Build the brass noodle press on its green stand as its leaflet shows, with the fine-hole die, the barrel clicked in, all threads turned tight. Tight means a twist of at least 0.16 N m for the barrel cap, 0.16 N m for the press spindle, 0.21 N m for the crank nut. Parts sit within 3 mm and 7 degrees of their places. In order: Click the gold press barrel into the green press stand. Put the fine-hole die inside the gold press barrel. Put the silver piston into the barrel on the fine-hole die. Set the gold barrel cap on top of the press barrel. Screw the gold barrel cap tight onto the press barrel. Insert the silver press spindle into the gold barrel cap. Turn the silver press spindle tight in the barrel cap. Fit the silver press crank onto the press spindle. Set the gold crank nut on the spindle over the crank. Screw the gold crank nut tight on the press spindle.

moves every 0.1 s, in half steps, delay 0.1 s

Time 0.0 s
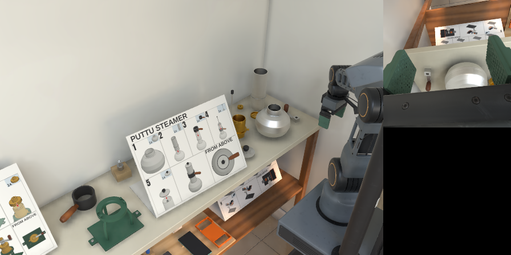C537 R627721548501600501427501432094e623650466

hold
R500496500
R500488500e500488500
R500476500e500474500
R500464500e500462500
R500454500e500458498
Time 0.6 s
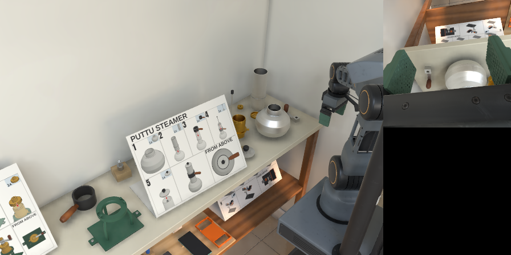C537 R627717548500600501427501432094e623645466

R500446500e500456498
R500448500e500456498
R500454500e500456500
R500458500e500456502
R500458500e500456502
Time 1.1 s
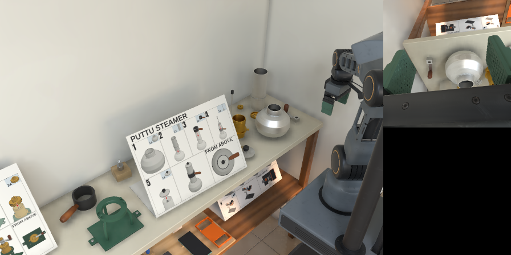C537 R627705548501600501427501432094e623636466

R500456500e500456500
R500456500e500456500
R500456500e500456500
R500458500e500456502
R500456500e500456500
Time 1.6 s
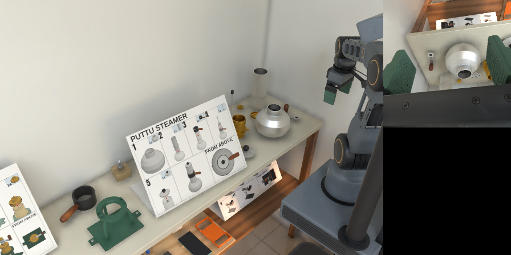C537 R627692548501600501427501432094e623622466

R500456500e500456500
R500456500e500456500
R500458500e500456502
R500460502e500456502
R500466500e501456504
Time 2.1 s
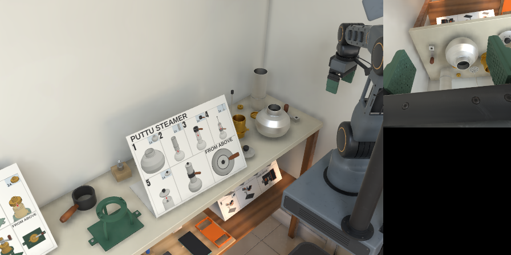C537 R627682548501600501427501432094e623613466

R500476500e501464504
R500488500
hold
hold
hold
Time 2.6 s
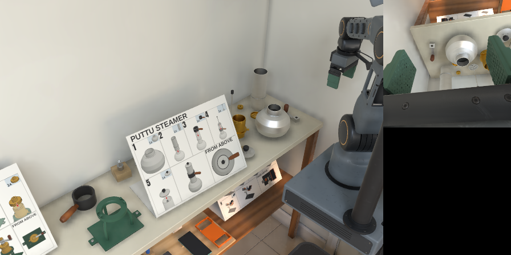C537 R627678548500600500427501432094e623606466

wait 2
B500500504
B500500513
B501500524
B502500535
R498500500 B502500544
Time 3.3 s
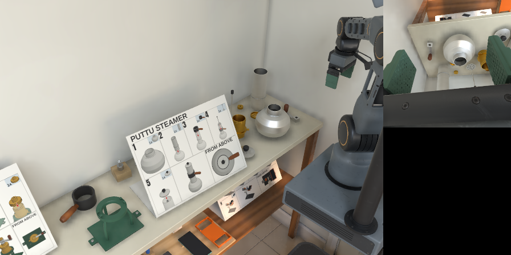C537 R624678548500600501430501429094e623606466

B502500553
B502500561
B502500568
B502500573
B503500577
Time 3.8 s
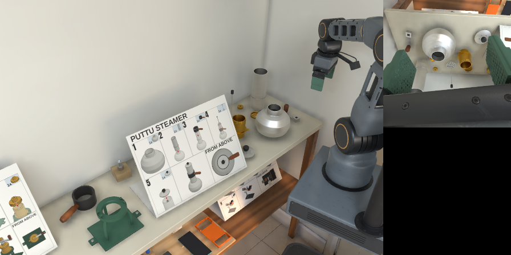C537 R608678545500600501444501417094e623606465

B503500581
R498500500 B503500584
B503500585
B503500585
B503500584
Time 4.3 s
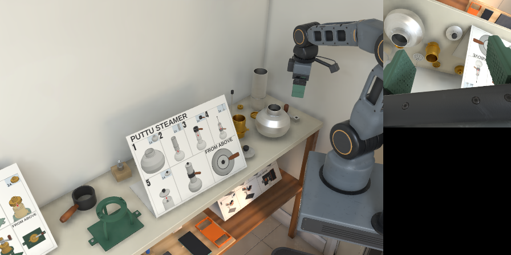C537 R584678534500600501474501404094e623606462

B503500580
B503500575
B503500569
B502500563
B502500555
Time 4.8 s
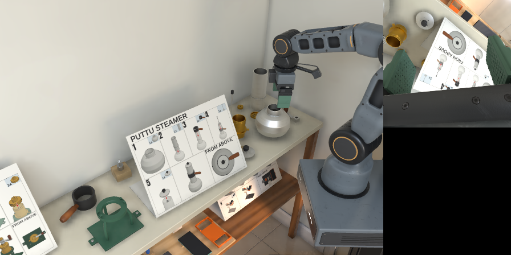C537 R568678521500600501498501400094e624606461

B502500546
B501500536
B501500527
R502500502 B501500516
B502500507
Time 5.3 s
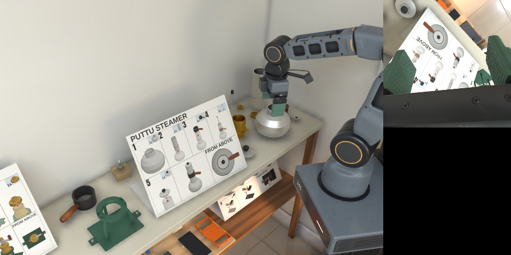C537 R561678510500600501514501401094e625606460

B509500501
B523500499
B539500499
B551500501
R498500500 B557500501
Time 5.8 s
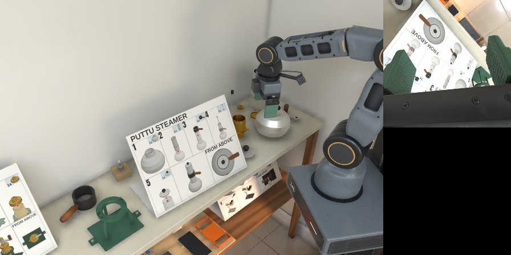C537 R552678508500600501515501401094e616606459

B558500501
B555500501
B547500501
B533500501
B517500500
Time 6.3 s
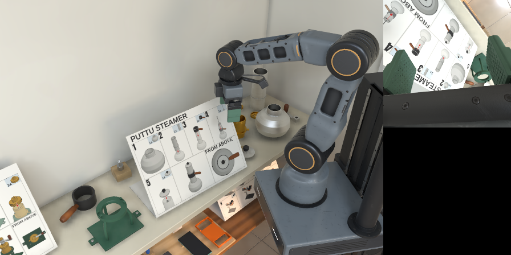C537 R521678504500600501515501401094e586606454

B505500497
B501500489
B502500478
B504500468
B505500459
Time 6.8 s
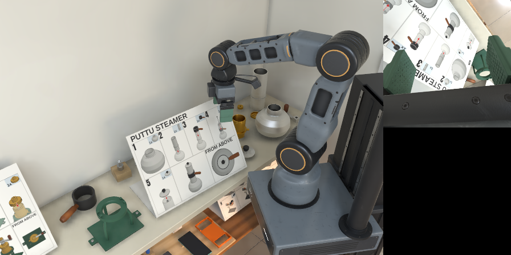C537 R520678505500600501513501401094e584606454

B506500451
B507500443
R500500502 B509500437
B510500430
B510500425
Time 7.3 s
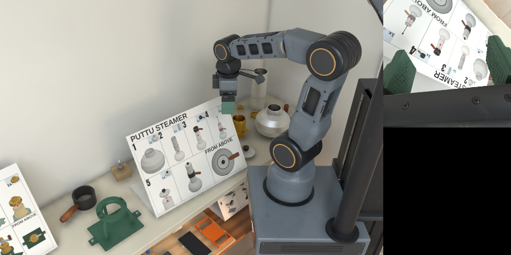C537 R526678518500600501492501400094e577606455

B510499420
B511499417
B512499415
B512499415
B511499415
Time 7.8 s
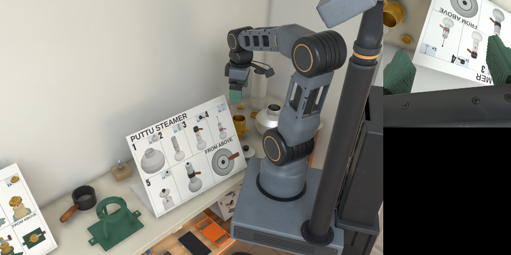C537 R537678532500600501467501406094e570606458

B511499416
B511499419
B511499423
B509499429
B508499435
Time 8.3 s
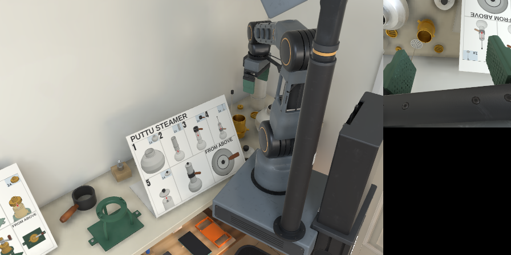C537 R555678545500600501438501421094e562606464

B508499442
B507500450
R498500500 B506500459
B504500467
B503500476
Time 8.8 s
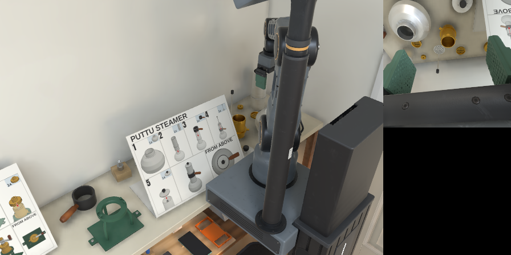C537 R566678549500600500426501433094e560606468

B502500486
R498500500
R498500500
hold
hold
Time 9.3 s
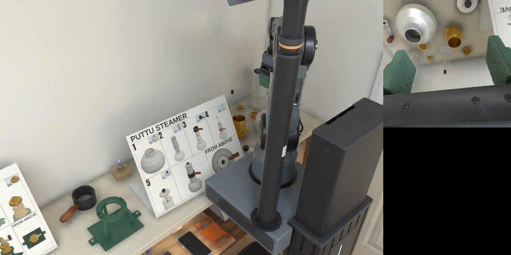C537 R569678550501600500422501437094e559606469

hold
R497510505500498500500
R492524512498494500500
R487548525498486500500
R482568537500480502500
R478588546500476502500
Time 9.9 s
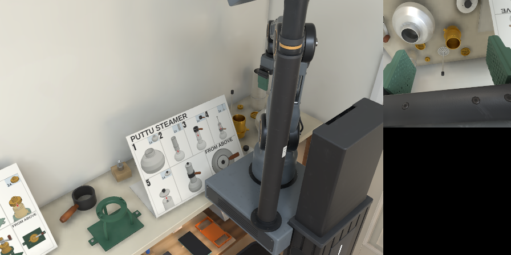C537 R568683553500600500426500433094e560606474

R473600553500472500500
R472606556502470500500
R472604558502470500486
R472604556502470500500
R472606556502470500500
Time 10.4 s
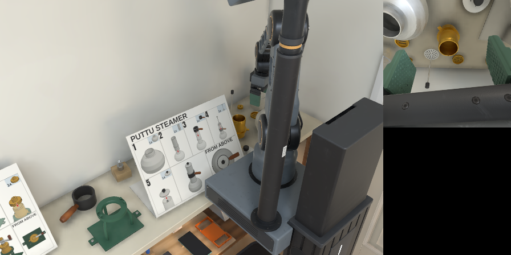C537 R562708566500600499444500417094e561607500

R476596548502472502500
R482582537502476502500
R489560523502484502500
R494538512500490500500
R497518505500494500500
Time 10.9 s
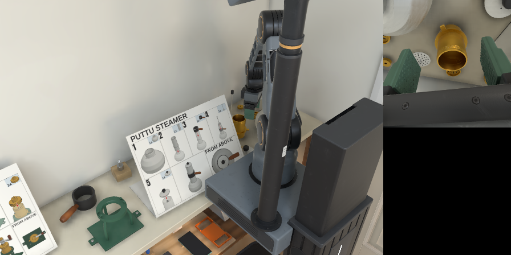C537 R556731577500600500464500407080e559617523

hold
hold
hold
R491504504
R479510509502500500500
R466516512502498500500
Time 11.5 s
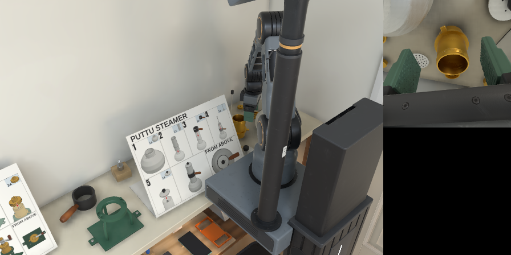C537 R555734578500600500466500406080e558618526

R460518513
R458522514500498500500
R462528513
R475540508
R490550502
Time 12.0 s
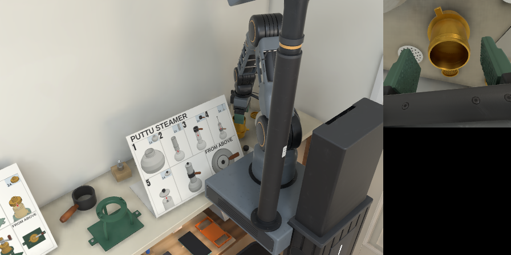C537 R545740582500600500468501405080e552624532

R498552500
R500550500
R500538500
R500524500
R500510500
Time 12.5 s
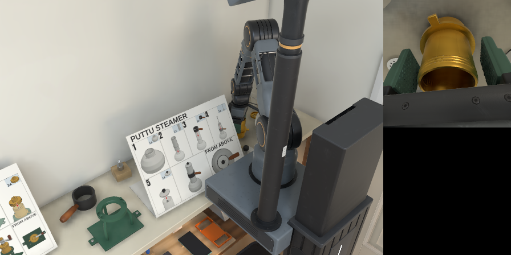C537 R544752582500600500468500405080e551630539

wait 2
R500500500500500500460
R500500500500500500460
R500500500500500500460
hold
R500500500500500500460
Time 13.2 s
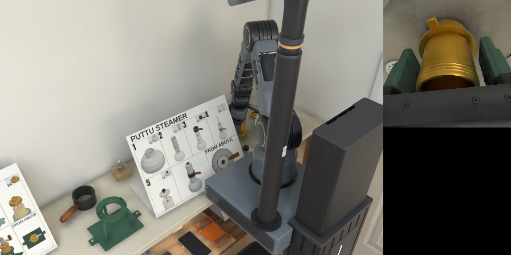C537 R544753582500600500468500405072e551631539

R500500500500500500460
R500500500500500500460
R500500500500500500490
R500500500500500500490
R500500500500500500490
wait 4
R500486500
R500468500
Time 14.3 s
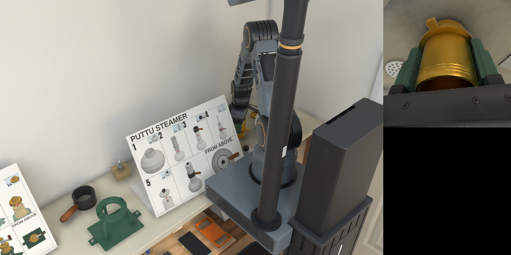C537 R544753582500600500468500405057e551630539

R500434500
R500406498
R501388494500498500500
R502384483
R504384470498496500500
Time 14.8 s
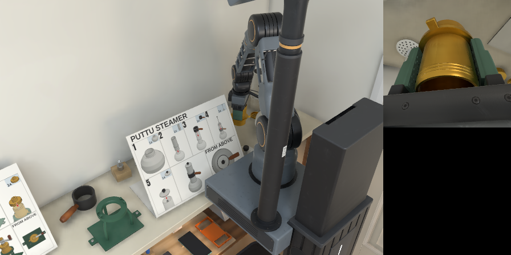C537 R544733581500600501468501405057e553620528

R503384460
R504384446500496500500
R505386431500494500500
R498394418500490500500
R486406409500488500500
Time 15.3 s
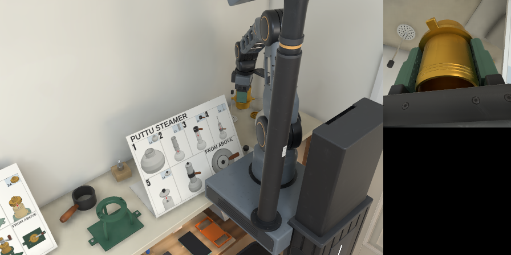C537 R545703567500600501472501404057e557608501

R463426400498486500500
R444444396498486500500
R426466398498484500500
R414484400498482500500
R405500405498482500500
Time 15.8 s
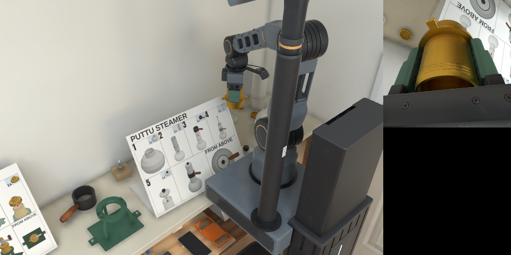C537 R532689542500600501485501401057e565606473

R402510409498482500500
R399516414498482502500
R399520414498482502500
R397522415500482500500
R397522415500482500500
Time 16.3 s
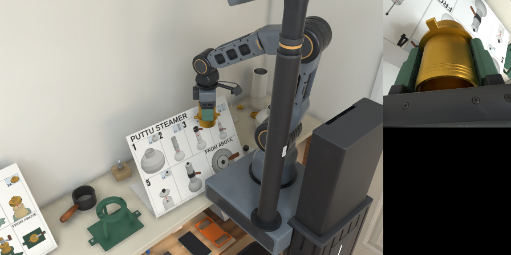C537 R506693520500600501501501400057e569606476

R397522417498482502500
R397520417498482502500
R397520415498482500500
R395522415498482500500
R395524415498482502500
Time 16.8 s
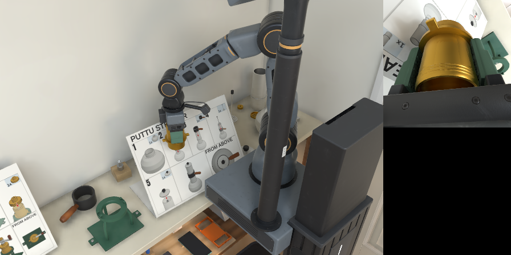C537 R476700496501600500518500402057e547606485

R397522415498482502500
R397522415500482502500
R397522417500482502500
R397524417498482500500
R397526417498482500500
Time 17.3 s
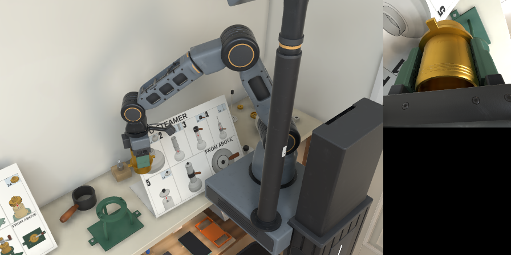C537 R452706478500600501532501405057e527613481

R402534422498484502500
R414544429500484502500
R437556447500488502500
R455562463498492502500
R475554481498496502500
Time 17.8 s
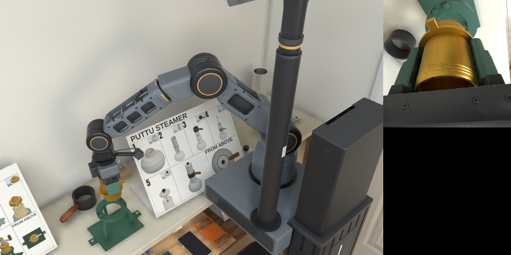C537 R429719460500600501545500410057e504631472

R490540492
R500520498500498500500
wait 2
R500496500
R500498500
R502506500500506500500
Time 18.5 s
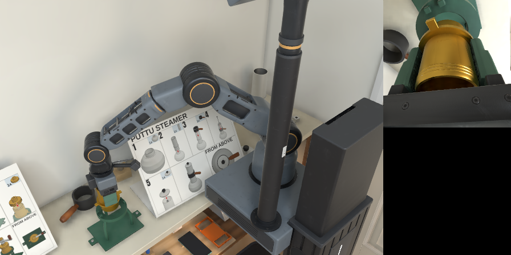C537 R428725459500600500546500411057e501634471

R506516499500510500500
R506522499500508500500
R502524502
R500528502
R500528500
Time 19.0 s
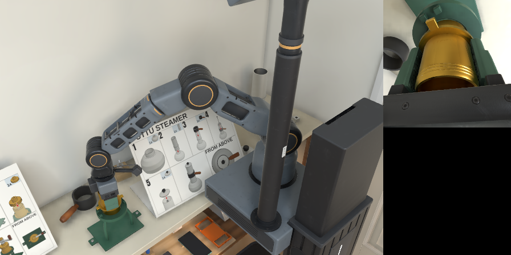C537 R428730459500600500541500409057e499637471

R502518500500496500500
R500504500498492502500
R500504500498490500500
R500504500500490500500
R500504502500490500500
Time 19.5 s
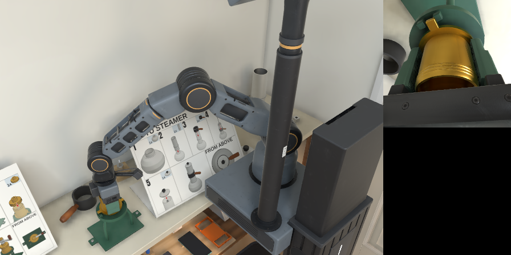C537 R429733459500600500545500411057e498638471

R498504502500490500500
R500504502500490500500
R500496500500492502500
R498496502500498502500
R498498502500502500500
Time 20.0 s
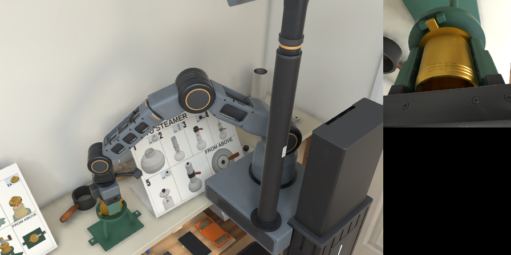C537 R429735459500600500551500414057e498638471

R498500502500506500500
R500502502
hold
R500502500500502500500
hold
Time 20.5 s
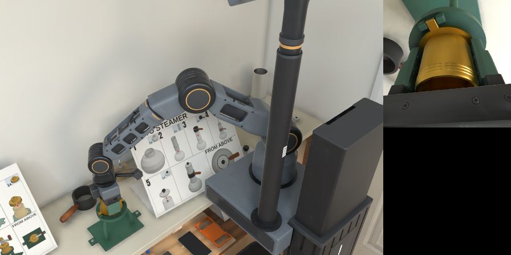C537 R429735459500600500549500413057e498638471

hold
R500506502
R500512502
R500520500
R500528500
R500530500
R500526500
R500520500
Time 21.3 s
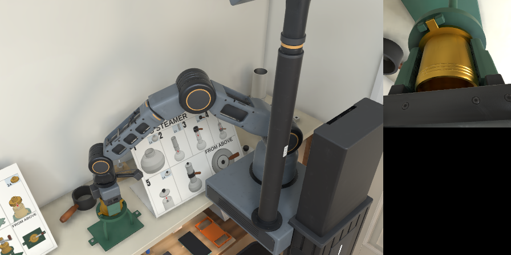C537 R429735459499600500549501413057e497639471

R500512500
R500506500
R500500500
R498498500
R498496500
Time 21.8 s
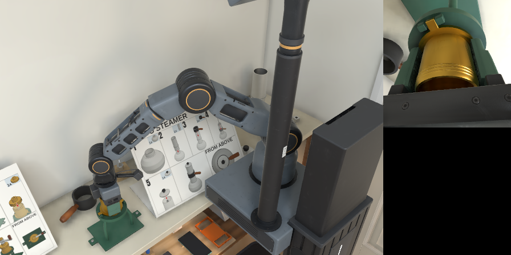C537 R429735459499600500549501413057e498638471

hold
hold
R500494500
R500492500
R500490500
hold
hold
R500492500
R500498500500500498515
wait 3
